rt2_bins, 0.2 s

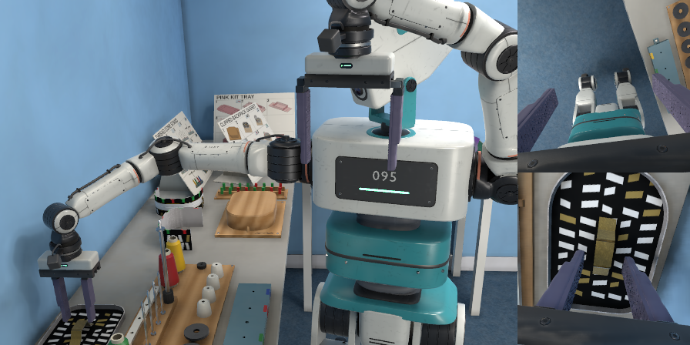R 323 -690 58, 0 0 -100, 26 -97 0, 52. L 371 -32 523, 0 0 -100, 0 -100 0, 128. Base. Camera 1168 121 790, -88 -34 -34, -35 94 -4

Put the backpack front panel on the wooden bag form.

0 132 130 119 128 128 129 152 128 128 128 128 128 128 0 128 128 128
